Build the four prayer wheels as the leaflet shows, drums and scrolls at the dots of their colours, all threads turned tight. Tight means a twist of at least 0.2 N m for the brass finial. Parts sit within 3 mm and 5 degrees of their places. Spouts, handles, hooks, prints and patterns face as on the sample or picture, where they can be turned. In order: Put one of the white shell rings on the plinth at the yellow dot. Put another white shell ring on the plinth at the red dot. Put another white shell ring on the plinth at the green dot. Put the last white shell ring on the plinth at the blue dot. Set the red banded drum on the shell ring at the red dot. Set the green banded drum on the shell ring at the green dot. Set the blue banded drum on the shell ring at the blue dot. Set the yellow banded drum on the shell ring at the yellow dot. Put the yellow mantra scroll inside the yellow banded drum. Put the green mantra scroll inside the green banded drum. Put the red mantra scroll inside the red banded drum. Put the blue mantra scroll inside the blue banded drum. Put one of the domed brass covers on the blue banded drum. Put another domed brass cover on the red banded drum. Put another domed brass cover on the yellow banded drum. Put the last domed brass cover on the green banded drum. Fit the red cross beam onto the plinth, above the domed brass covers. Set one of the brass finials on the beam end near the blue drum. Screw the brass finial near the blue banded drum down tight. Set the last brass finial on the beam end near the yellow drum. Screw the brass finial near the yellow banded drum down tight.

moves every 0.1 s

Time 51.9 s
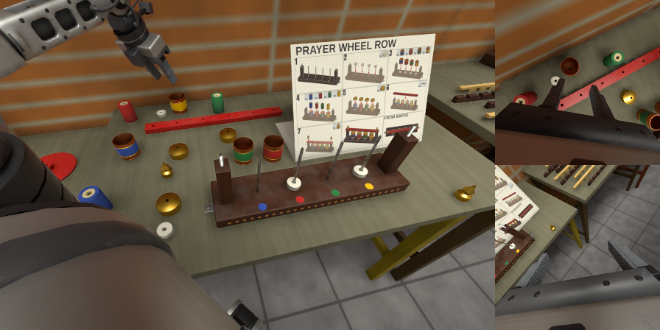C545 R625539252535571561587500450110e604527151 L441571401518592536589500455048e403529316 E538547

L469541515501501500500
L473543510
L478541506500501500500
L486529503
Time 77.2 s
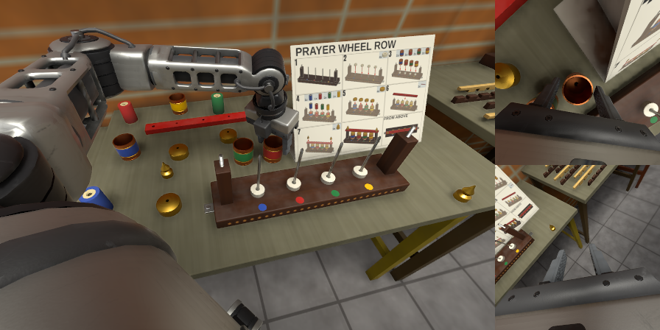C545 R626540252535571561587500450044e603527151 L518593356516597520579500439065e438535338 E538547

hold
L500500500500500500496
hold
L500500500500500500496
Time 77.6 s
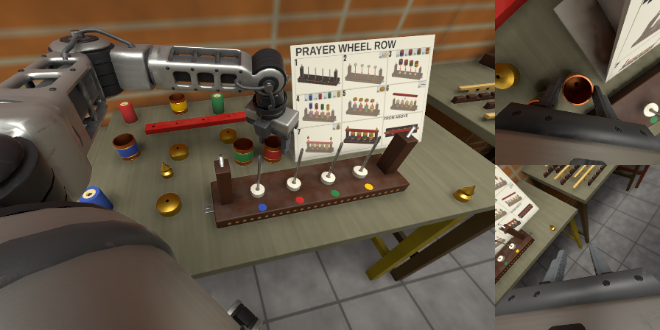C545 R626540252535571561587500450044e603527151 L518593356516597520579500439057e438535338 E538547

hold
L500500500500500500496
hold
L500500500500500500496
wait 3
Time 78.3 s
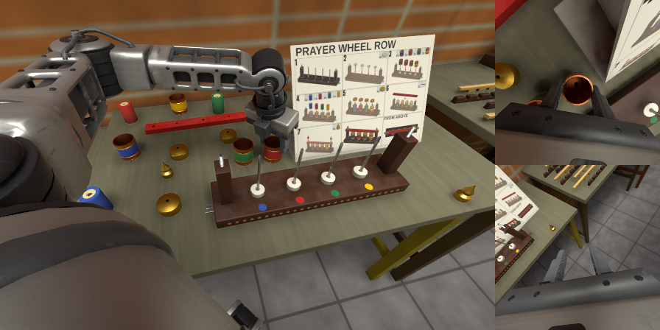C545 R626540252535571561587500450044e603527151 L518593356516597520579500439051e438535338 E538547

L500493500
L500484499
L501470498
L502458495
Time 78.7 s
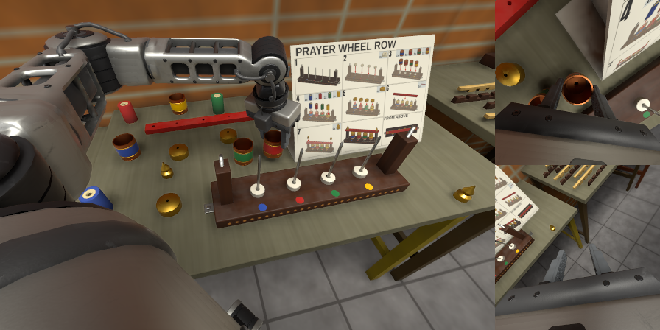C545 R626540252535571561587500450044e603527150 L518586355516597520579500439051e438533338 E538547

Re500501500 L503452489500501500500e503481501
L505450483500502500500e505478501
L507452477500502500500e510482502
L509455472e514482502
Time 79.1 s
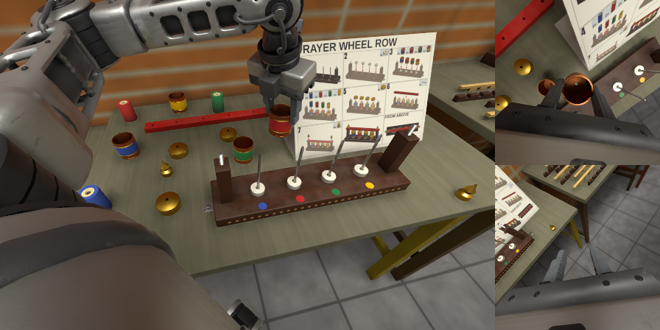C545 R626539252535571561587500450044e604526151 L520564348516597520578500437051e440524338 E538547

L510461466500501500500
L511468461500502500500
L512481461
L511495465
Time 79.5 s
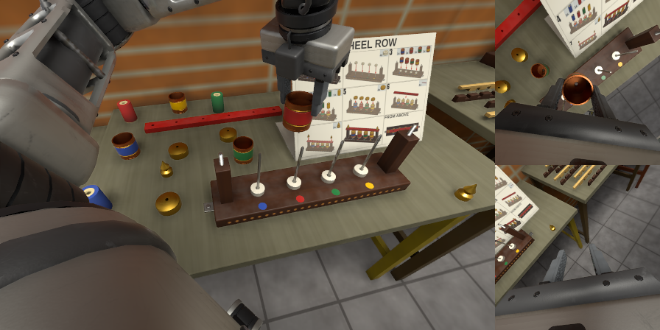C545 R625539252535571561587500450044e604527151 L525550332517597520577500436051e448517339 E538547

L507505476
L503508488
L501507495
L501504498
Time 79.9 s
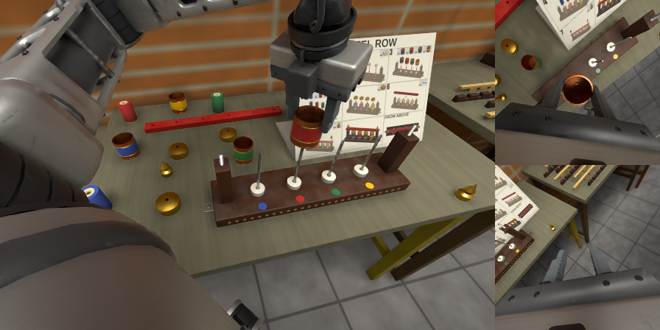C545 R625539252535571561587500450044e604527151 L527553325517597520577500436051e452517340 E538547

hold
hold
L500500500
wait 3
L499503501
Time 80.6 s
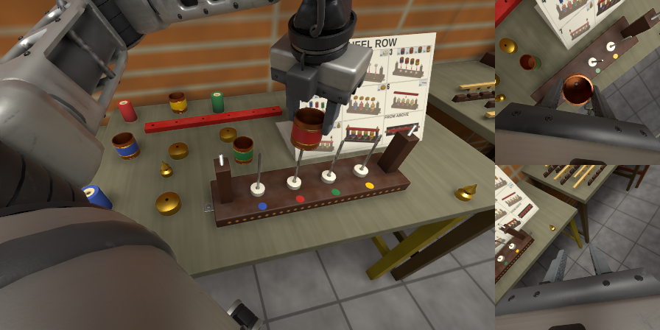C545 R626539252535571561587500450044e604527151 L527554325517597520577500436051e452517340 E538547

L499507500
L500509500
L500510500
L500511500
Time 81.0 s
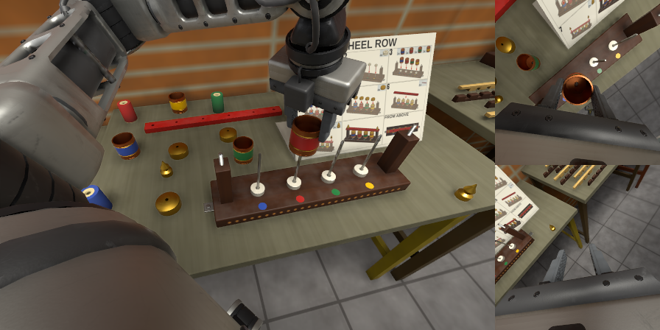C545 R626539252535571561587500450044e604527151 L527558325517597520577500436051e452519340 E538547

L500514499
L500523500
L500531500
L500535500
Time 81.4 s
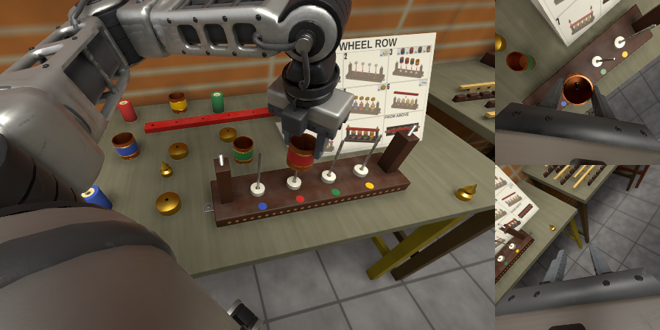C545 R626539252535571561587500450044e604527151 L527569325517597520577500436051e451523340 E538547

L499536500
L499529500
L500520500e500506500
L500513500
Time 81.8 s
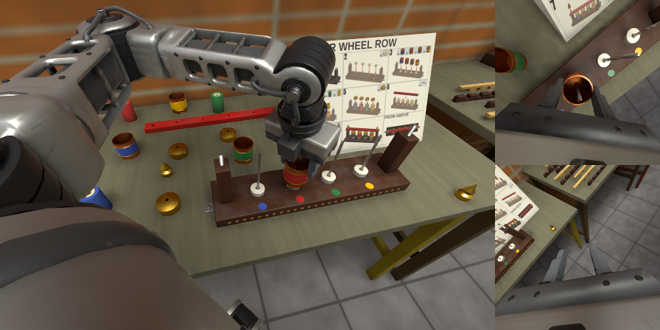C545 R626539252535571561587500450044e604527151 L527581325517597520577500436051e450529340 E538547

L500508500
hold
hold
L500501500500500500514
